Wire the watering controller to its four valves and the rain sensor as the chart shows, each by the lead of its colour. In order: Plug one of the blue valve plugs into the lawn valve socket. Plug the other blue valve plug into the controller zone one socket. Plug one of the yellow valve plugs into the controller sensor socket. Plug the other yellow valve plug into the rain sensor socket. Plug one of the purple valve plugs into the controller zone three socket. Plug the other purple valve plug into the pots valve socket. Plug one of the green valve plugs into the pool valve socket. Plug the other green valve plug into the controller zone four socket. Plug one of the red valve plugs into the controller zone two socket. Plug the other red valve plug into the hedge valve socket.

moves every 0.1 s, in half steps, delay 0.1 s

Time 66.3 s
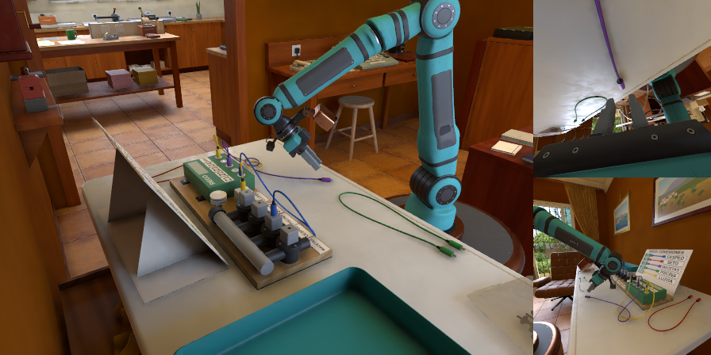C527 R539628519568572485521500598024

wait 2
R515514499
R529528496
R537546494
R533552494
R523550497
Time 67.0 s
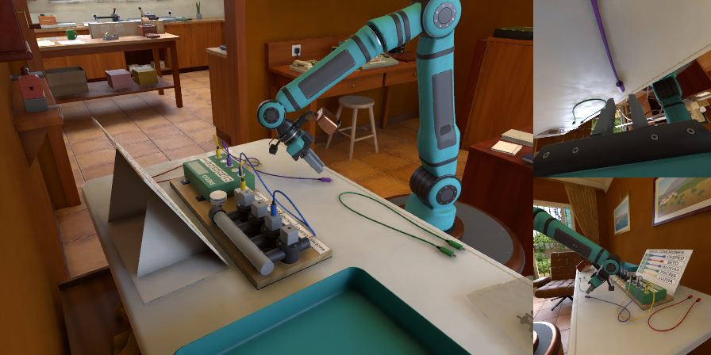C527 R544634519568572485521500598024

R512540498
R508524498
hold
hold
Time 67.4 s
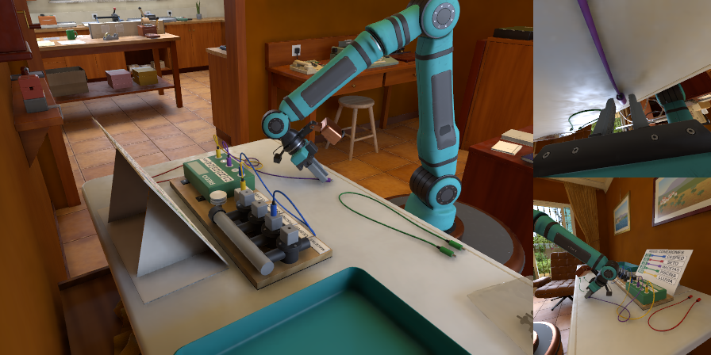C527 R545639518568572485521500598024

R503498501500500500476
hold
hold
hold
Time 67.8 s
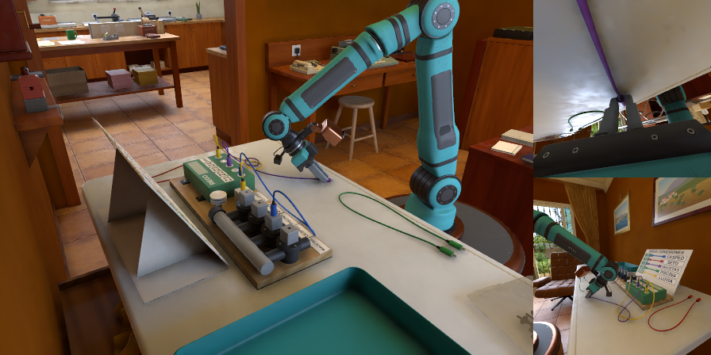C527 R545639518568572485521500598012

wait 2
R504476498
R508450494499500503500
R510418490498498510500
R515396485498496517500
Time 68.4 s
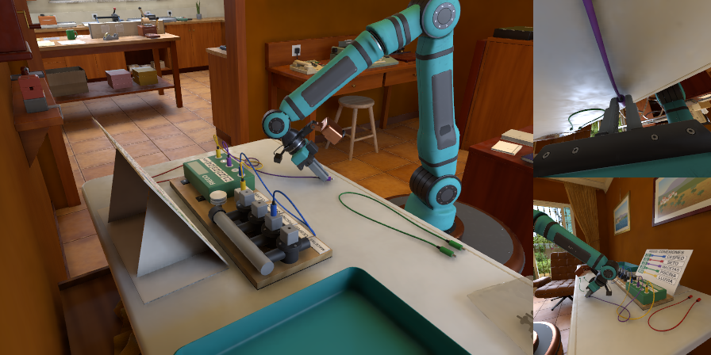C527 R546635518567572485521500598012

R516382483497492529500
R515380478497488538500
R513384466496486548500
R508392451497486549500
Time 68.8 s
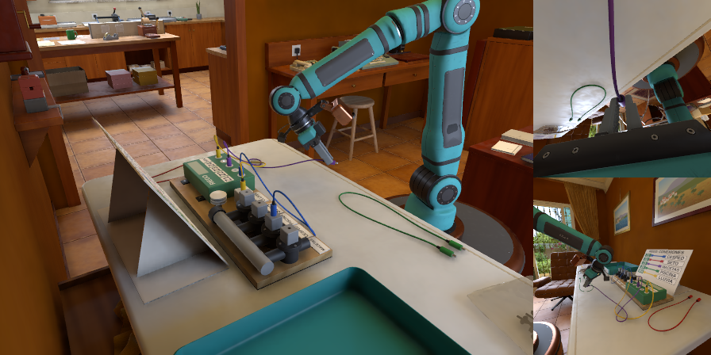C527 R548616514553584488515505599012

R502406431496486552500
R493420415495486550500
R488440402495484550500
R483458391493484551500
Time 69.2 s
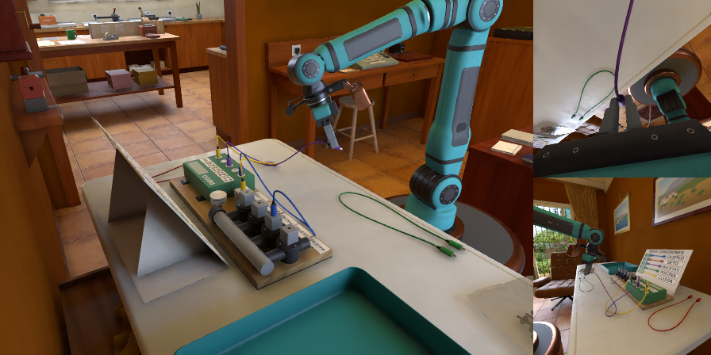C527 R547603503530595489505509599012

R479474384494486553500
R477484381494486553500
R475490382494486553500
R474492380493484551500
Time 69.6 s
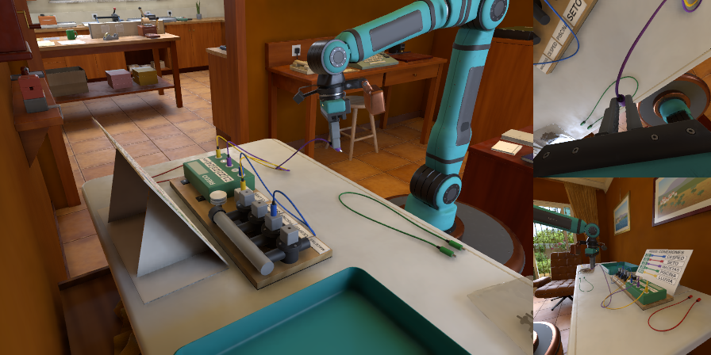C527 R544600485504599489495511599012

R474494380493484551500
R474496380493484551500
R473496381494484553500
R473496381494484553500
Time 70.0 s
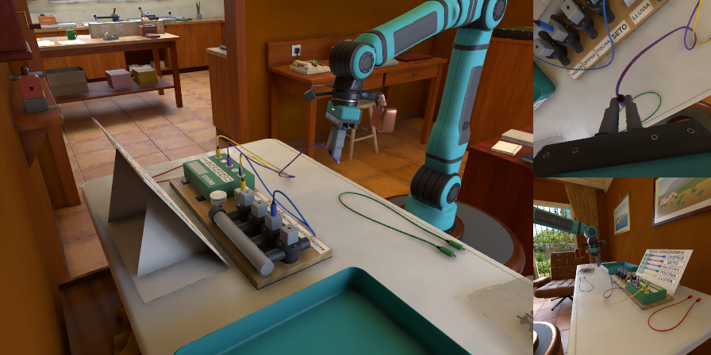C527 R540599469481597486485511598012

R468498381494484553500
R464502381494484553500
R457508385496486552500
R451514388495486550500
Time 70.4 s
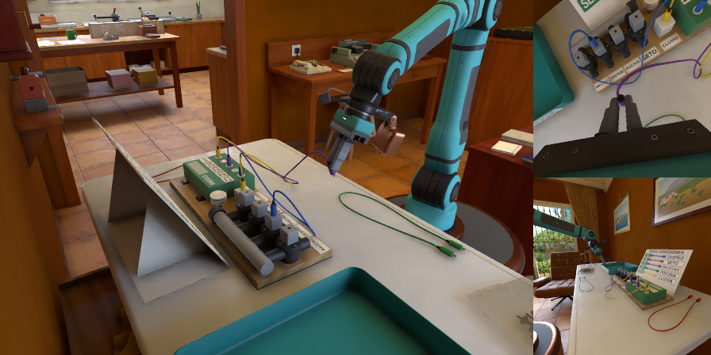C527 R535599450456588482474507596012

R444520392494486548500
R438524397496486543500
R437528409497488533500
R441528423498492522500
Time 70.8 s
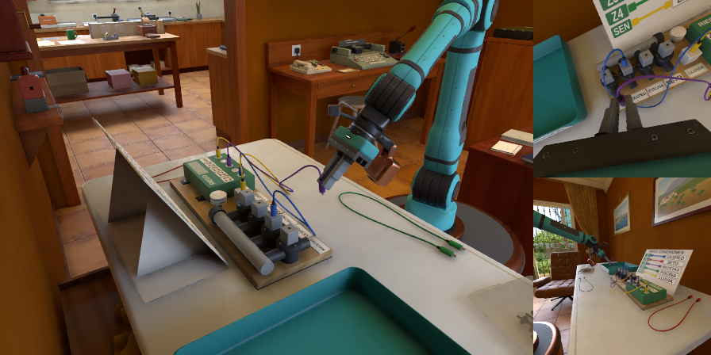C527 R526602433437574476466502594012

R448526442
R459522458498498505500
R473512476
hold
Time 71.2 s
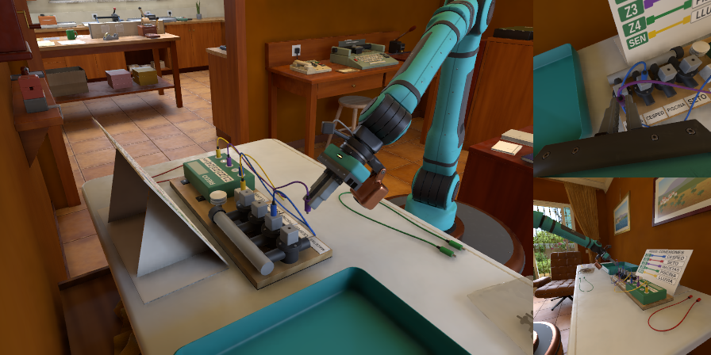C527 R518606424433570474464500593012

hold
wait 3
R501498502
hold
hold
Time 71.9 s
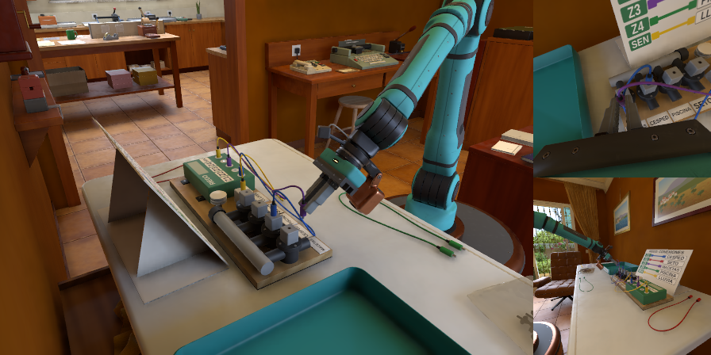C527 R517607423433569474464500593012

R504496491
R505494479
R491498471
R475502470
R462508484
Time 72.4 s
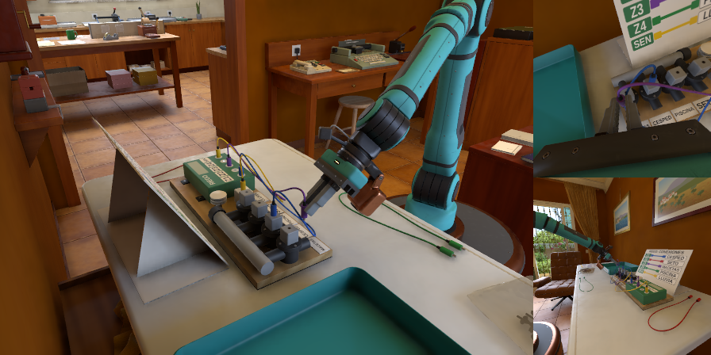C527 R517607419433570474464500593012

R459510499
R468512513
R477510517
R487510514
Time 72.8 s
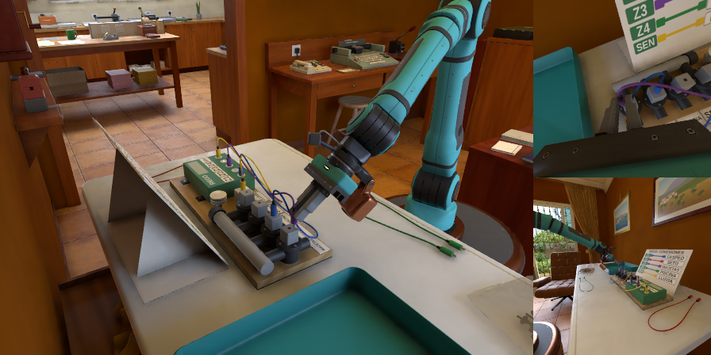C527 R511609418433570474464500593012

R496512509
R499514503
R501514502
R501516502
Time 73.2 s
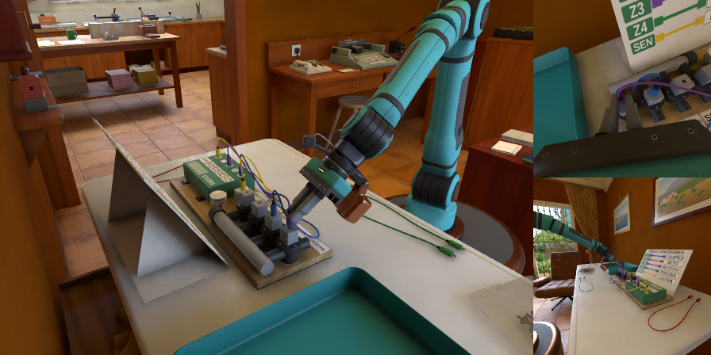C527 R510611420433569474464500593012

R501522502
R501526502
R501530502
R500528500
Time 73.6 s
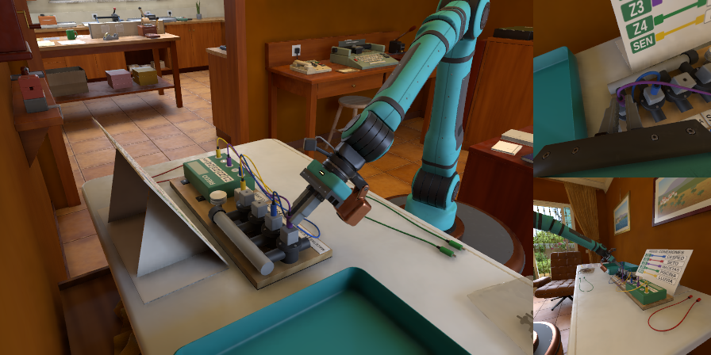C527 R510612420432568473464500593012

hold
hold
hold
R500508500
R500498500
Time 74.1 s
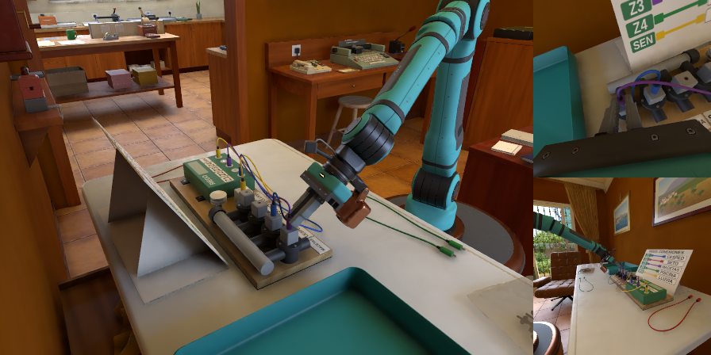C527 R510613420432568473464500593012

R500494500
hold
hold
hold
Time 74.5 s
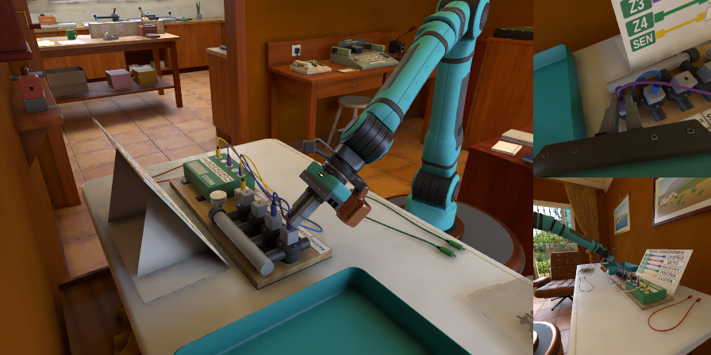C527 R510613420433570474464500593012

R501494502498500501510
R501494502498500501508
R501496502
hold
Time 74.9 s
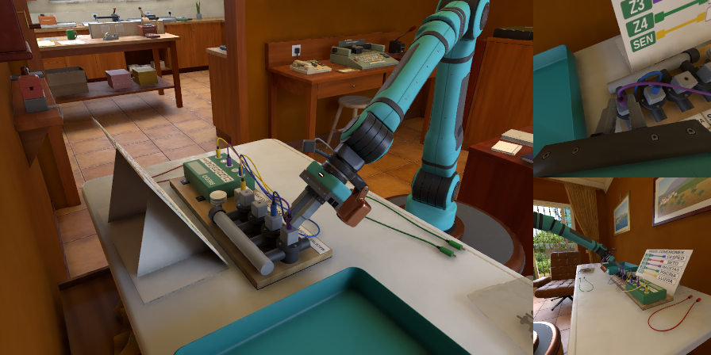C527 R510613420433569474464500593020

R504496503
R513484507
R529468512
R550450521498502496500
R568438525497506490500
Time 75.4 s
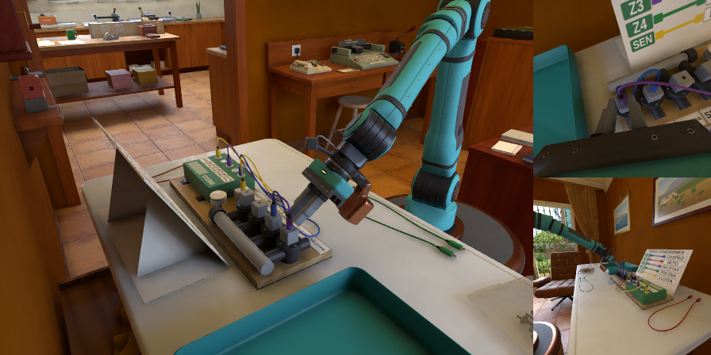C527 R514609421433570474465501594020

R578440526493512479500
R581448525492518468504
R580460523490522460500
R578468519488526456500
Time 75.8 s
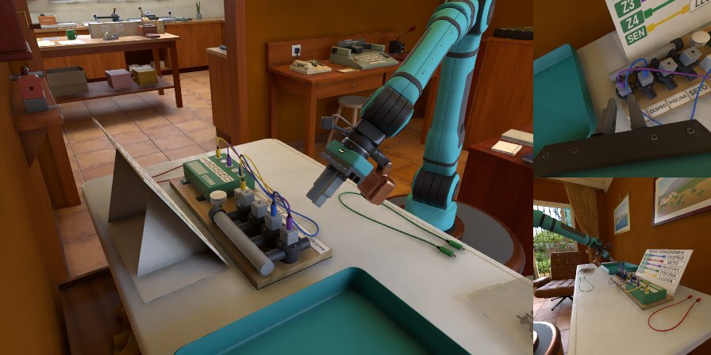C527 R525601425441577476473508596020

R578480519487526455500
R579486517487526455500
R579494517488526456500
R580500514488526456500
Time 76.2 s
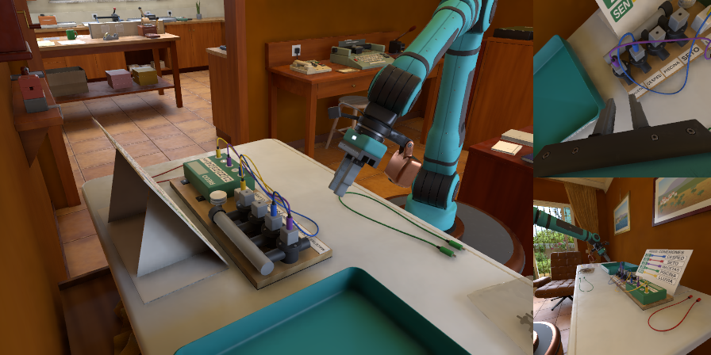C527 R538599428459589478492520598024

R579506512488526456500
R579510512487526455500
R576514511487526455500
R575518512487526455500
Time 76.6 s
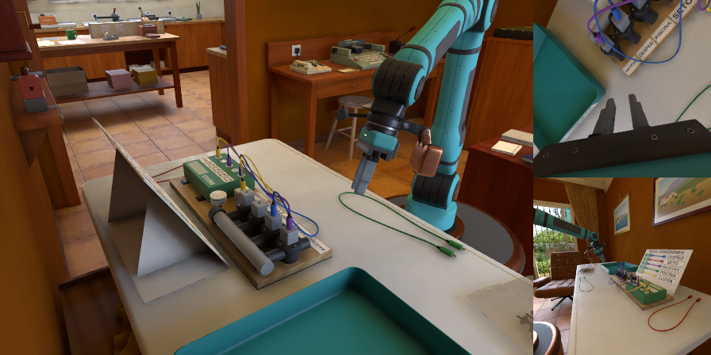C527 R549600429475594477509526596024

R575520512489528454500
R575520512489528454500
R575520510487528455500
R575520510487526455500
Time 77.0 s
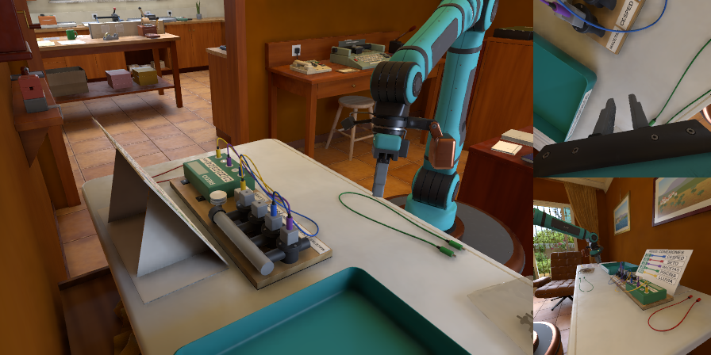C527 R561604431496596473532527591024

R575520510487526455500
R575518512487526455500
R574520510487526455500
R574520510488526456500
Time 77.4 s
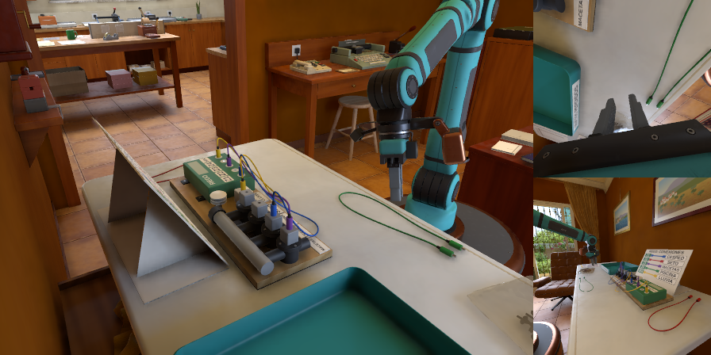C527 R572607432512593466548524584024

R573522509488526456500
R571524510488526456500
R570528508485526456500
R568532509487526455500
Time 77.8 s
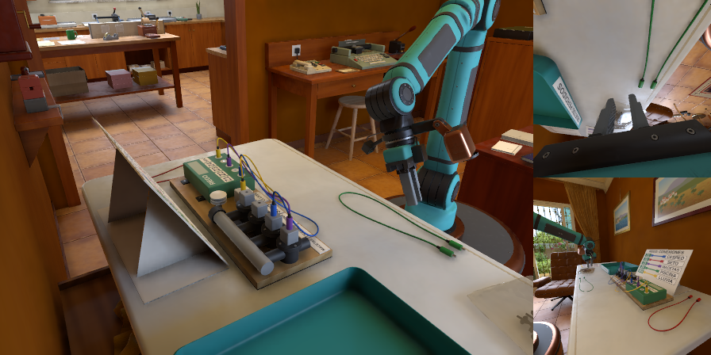C527 R583611433528586458564516575024

R566538505488526456500
R563546503489526458500
R556556499490522464500
R550562496490516473500
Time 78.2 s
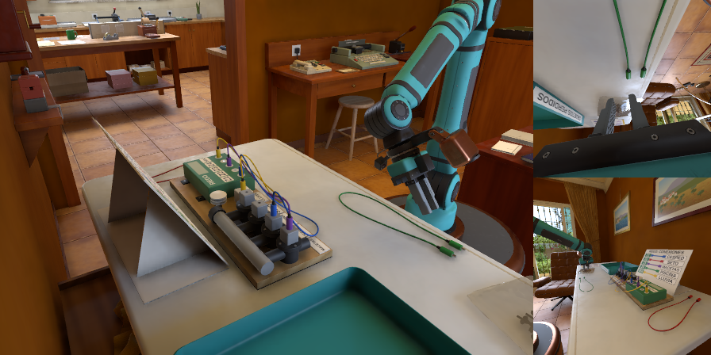C527 R592618433540575448576504565024

R537560494493510483500
R527550495
R514534497
hold
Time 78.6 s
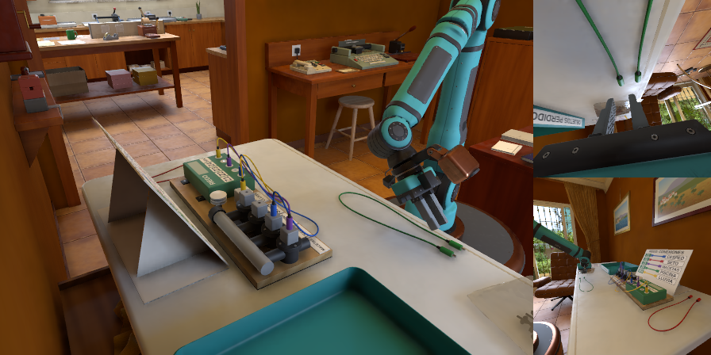C527 R597627432543571444579500561024

hold
hold
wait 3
R510512490
R518528479
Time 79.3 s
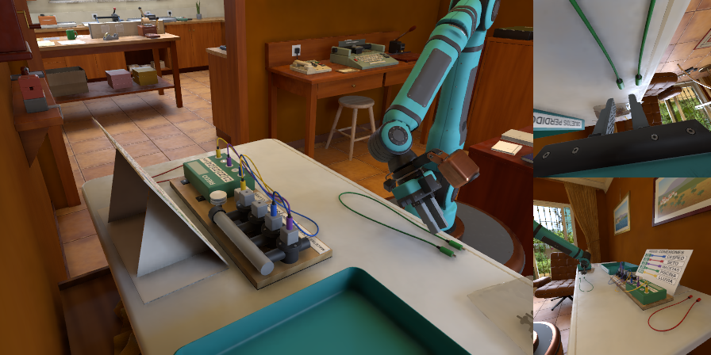C527 R598628432543571444579500561024

R524546473
R523554474
R516548483
R509538491
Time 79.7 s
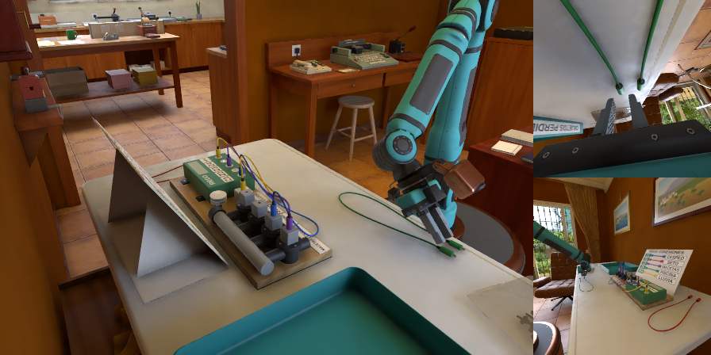C527 R601635428543571444579500561024

R505524497
R503512501
hold
R501498502500500500476
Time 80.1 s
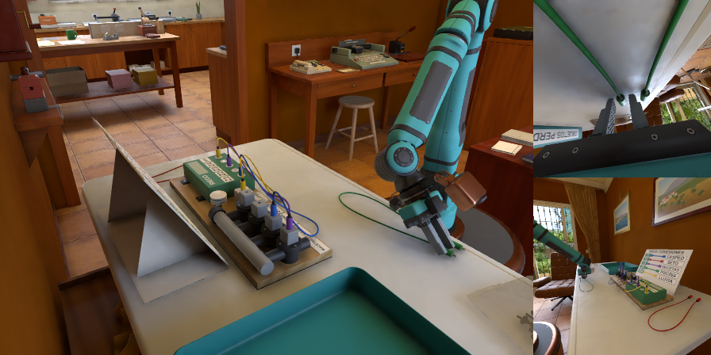C527 R601639427543571444579500561024

hold
hold
hold
hold
hold
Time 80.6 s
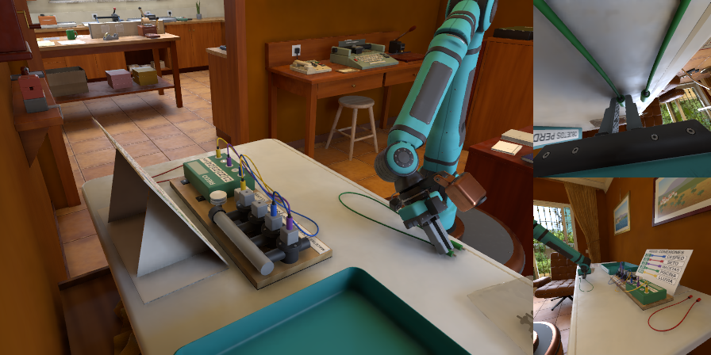C527 R601639427543571444579500561012

R501474506
R498450510501500502500
R497418515504496507500
R497398520508492516500
R493386522511486526500
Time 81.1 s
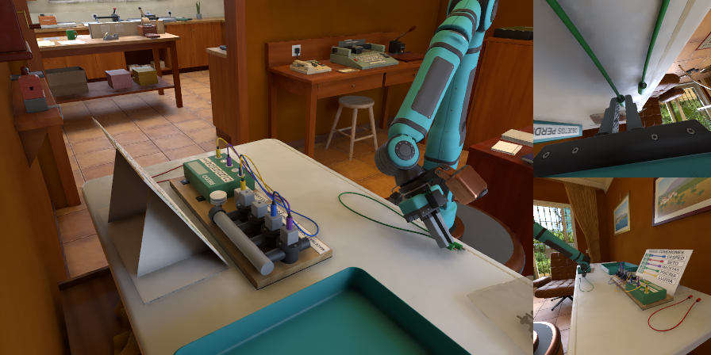C527 R601632428542572445579500562012

R490384524516484534500
R479388525519480540500
R466396525521480543500
R451406526521478543500
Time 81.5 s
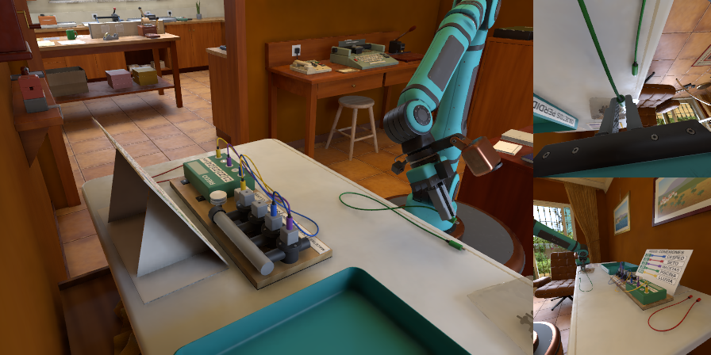C527 R598613432531585457571510570012

R434418529521478543500
R419436530521478543500
R407452529521480543500
R399468527521480543500
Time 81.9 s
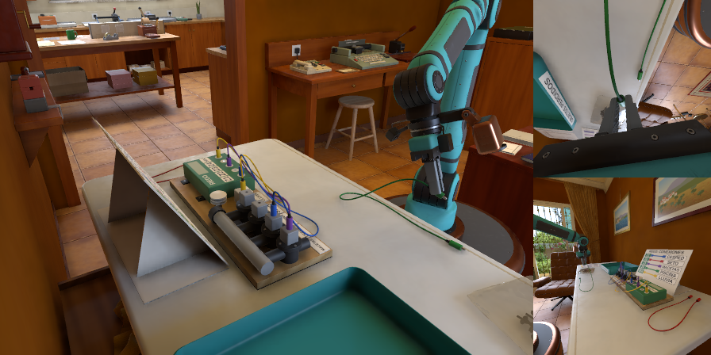C527 R587602436515594469559517579012

R394480527522480545500
R392488526522478545500
R390492527522478545500
R390496527522478545500
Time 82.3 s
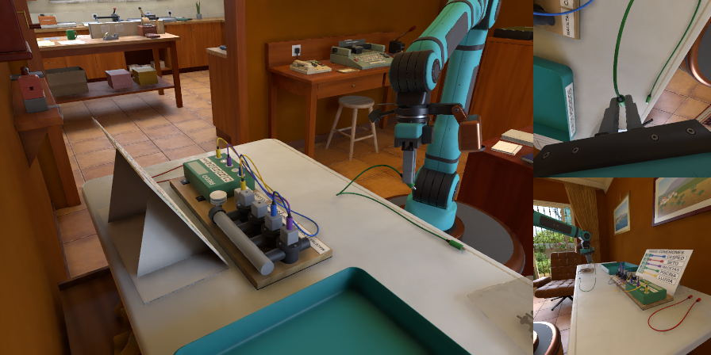C527 R572599440498598479547519586012

R390496527521478543500
R390496527521478543500
R390494527521478543500
R387496526522478545500
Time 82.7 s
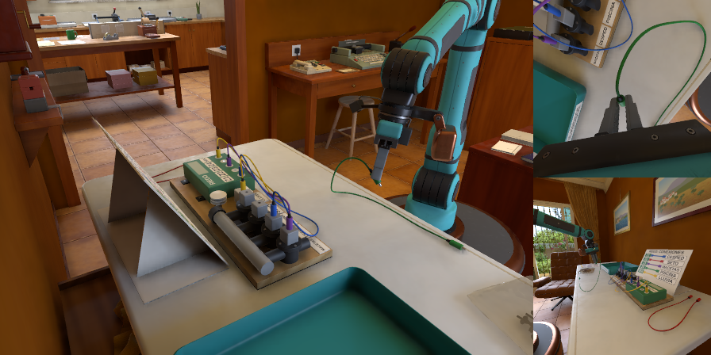C527 R555599444477597489532518593012

R388498524522478545500
R389502521520478546500
R388504519520478546500
R388510515520478546500
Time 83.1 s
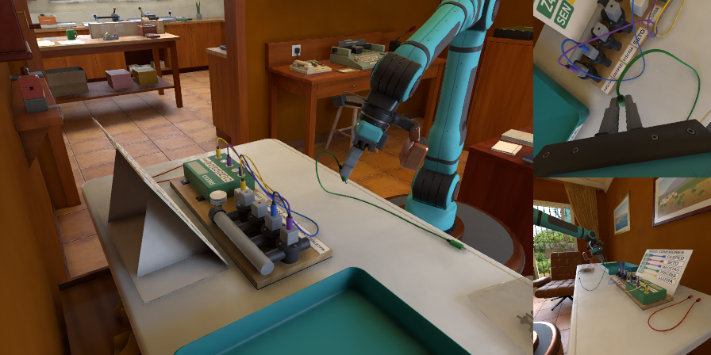C527 R537599447456590495516513598012

R388514510521478543500
R386522504520480541500
R389524500517482536500
R396528497513486529500
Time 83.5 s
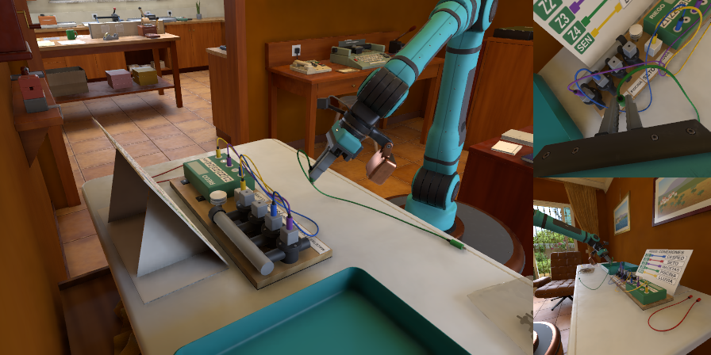C527 R517601448435576499502504600012

R407528495
R424526493
R443522494503498505500
R464514497
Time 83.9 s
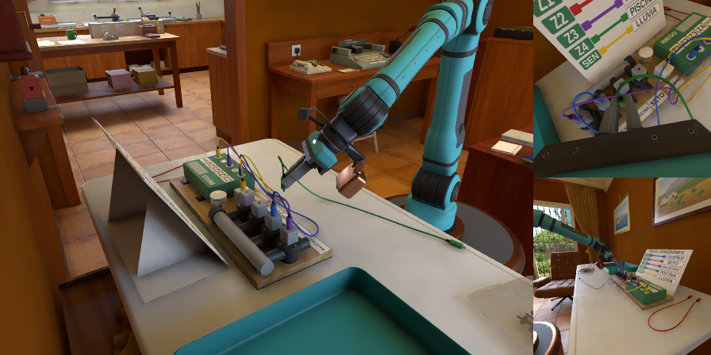C527 R504606447429571499498500600012

hold
hold
hold
hold
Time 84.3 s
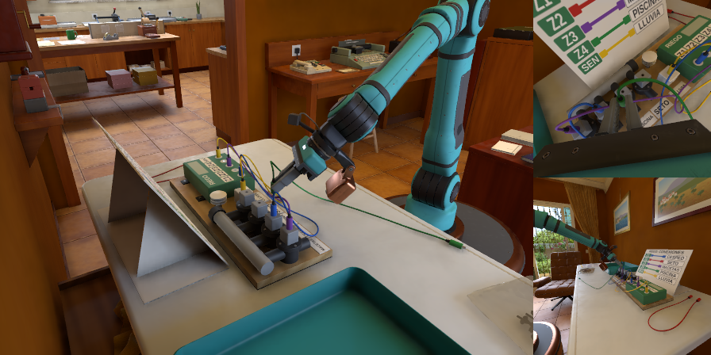C527 R502607446429570499498499600012

hold
hold
hold
hold
hold
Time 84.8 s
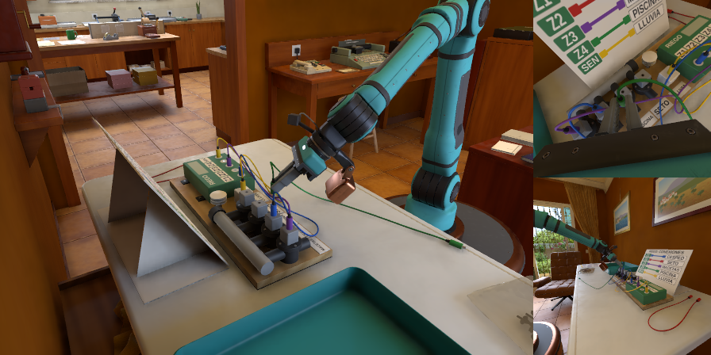C527 R502607446429570499498499600012

R500496504
hold
hold
hold
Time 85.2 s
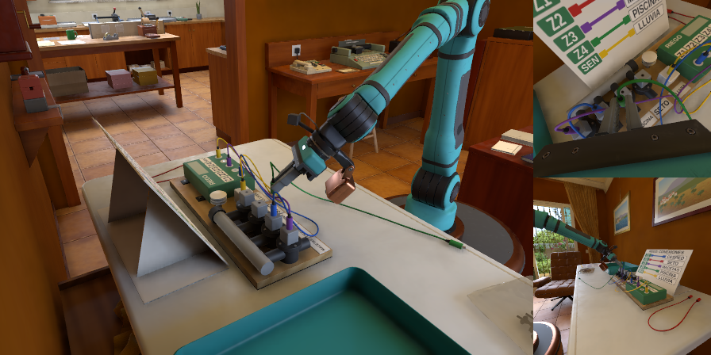C527 R502607447429570499498499600012

hold
R489498501
R476500502
R464504501
R458508502
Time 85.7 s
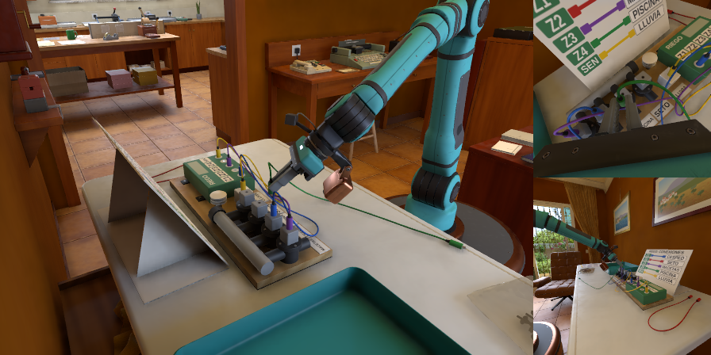C527 R499607446429570499498499600012

R464510501
R473514501
R485516501
R492514502
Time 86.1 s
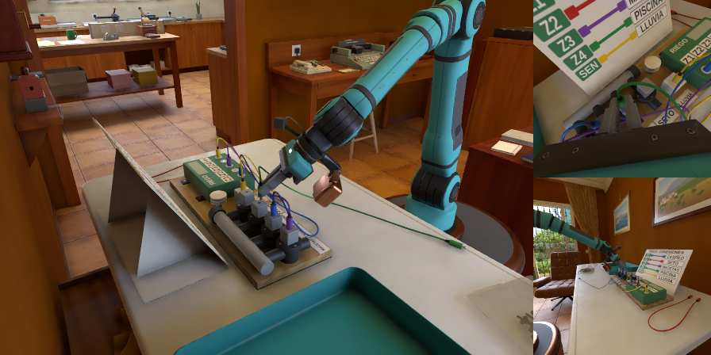C527 R494610446429570499498499600012

R497514504
R499514503
R501516502
R499522503
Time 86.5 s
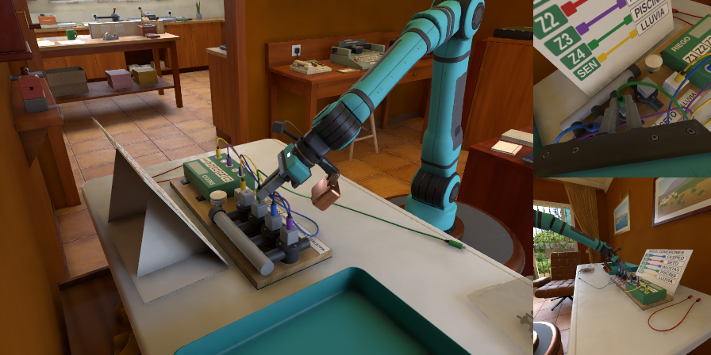C527 R493611446428570499498500600012

R501526502
R499530503499500498500
R499528503
hold
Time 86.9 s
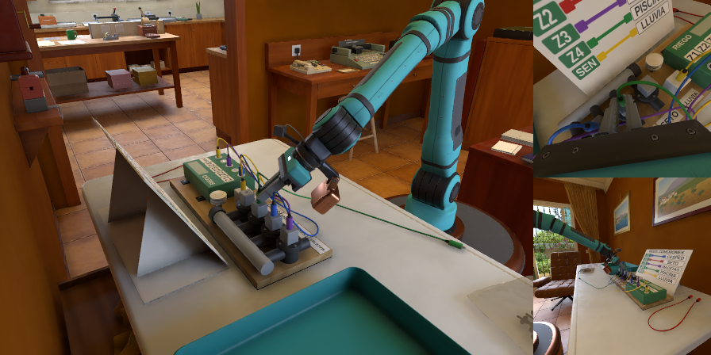C527 R493613446427569498498500600012

hold
hold
R499506503
R499498503
R499494503
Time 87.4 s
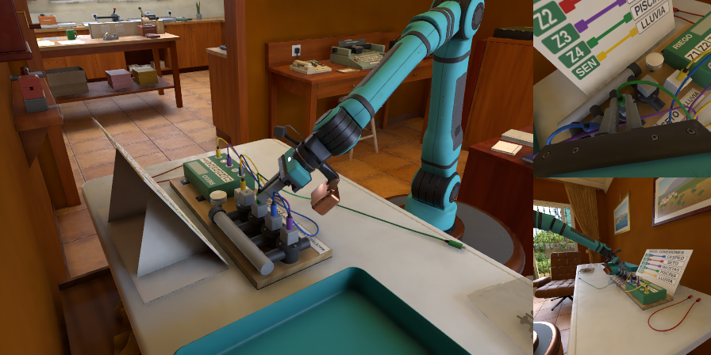C527 R493613446428569498498500600012

hold
hold
hold
R502494504500500500510
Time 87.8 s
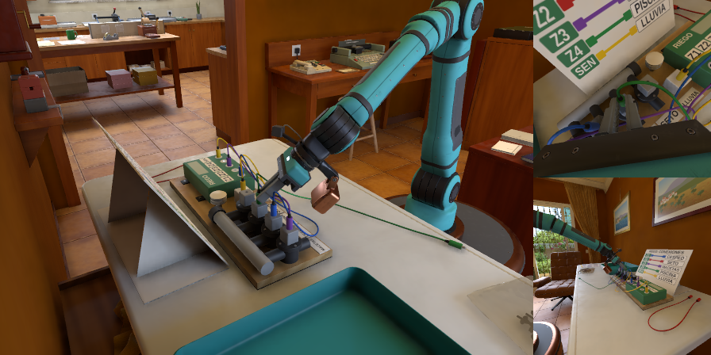C527 R493613446429571499498500600012

R502496504500500500508
R502496504
R501498502
R503496501
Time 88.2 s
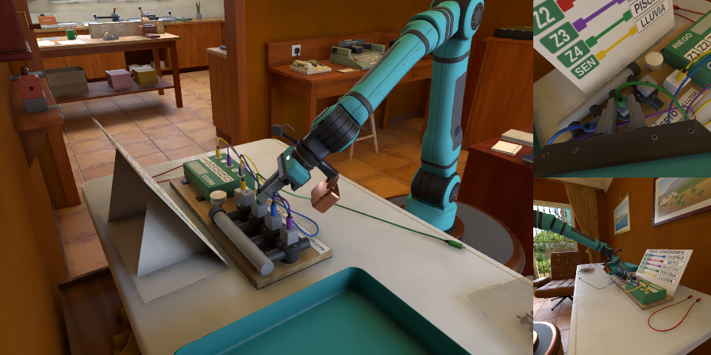C527 R493613446429571499498500600020

R514484501
R530468502
R556448504499502498500
R577434504497502495500
R597434503492508484500
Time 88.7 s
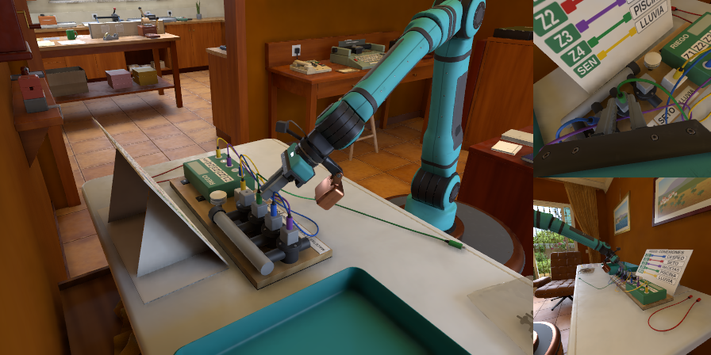C527 R498609447429571499498500600020

R606440500486514474504
R610454498483518464500
R611466495480520459500
R609480496479522457500
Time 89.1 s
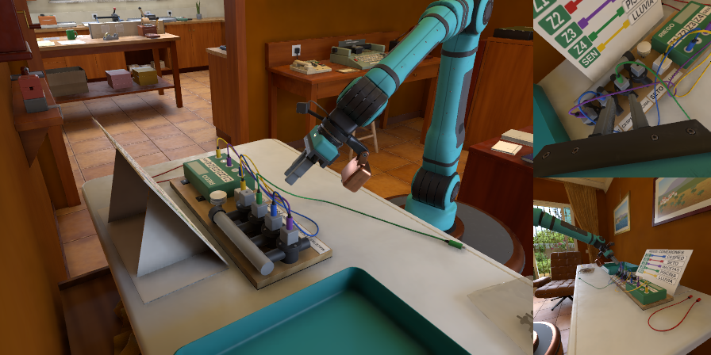C527 R514600446439579498506506600024

R609490496478522455500
R608502494478522455500
R608510494477522453500
R608516494477522453500
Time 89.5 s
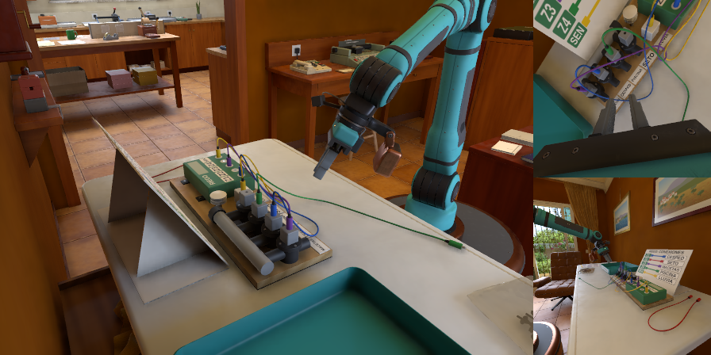C527 R531599446459591495520515597024

R606518495477522453500
R605520493478522455500
R605520493478522455500
R605520493478522455500
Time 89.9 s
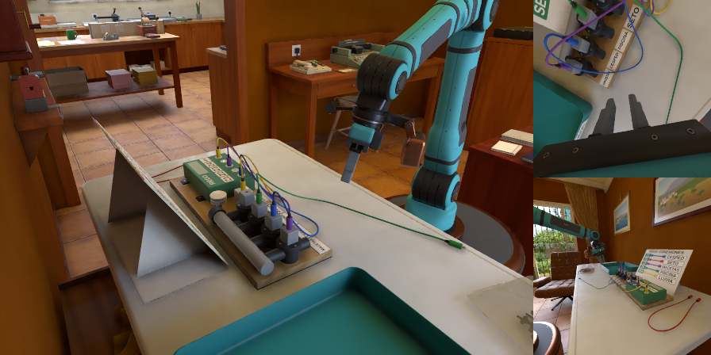C527 R549602444483598486537519591024

R605520496477522453500
R605520496477522453500
R605520496477522453500
R604520494478522455500
